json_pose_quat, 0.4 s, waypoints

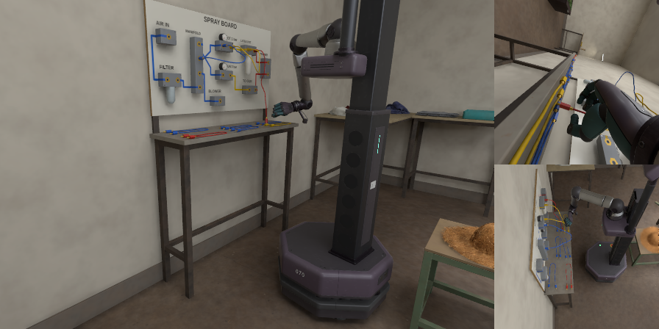R 512 -72 831, 75 54 -39, -52 84 16, 13, tips 18 28 106, 17 67 108, 7 44 75, -10 40 66, -21 39 59. Base. Camera -670 1207 996, 71 -66 -25, -67 -74 2
{"arm": {"position": [0.512, -0.072, 0.831], "rotation": [0.511, -0.187, 0.811, 0.214], "gripper": 0.013, "thumb": [0.018, 0.028, 0.106], "index": [0.017, 0.067, 0.108], "middle": [0.007, 0.044, 0.075], "ring": [-0.010, 0.040, 0.066], "little": [-0.021, 0.039, 0.059]}, "base": [0.000, 0.000, 0.000]}

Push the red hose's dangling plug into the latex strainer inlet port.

{"arm": {"position": [0.516, -0.066, 0.828], "rotation": [0.510, -0.182, 0.813, 0.214], "thumb": [0.018, 0.027, 0.107], "middle": [0.006, 0.044, 0.075], "little": [-0.022, 0.039, 0.059]}}
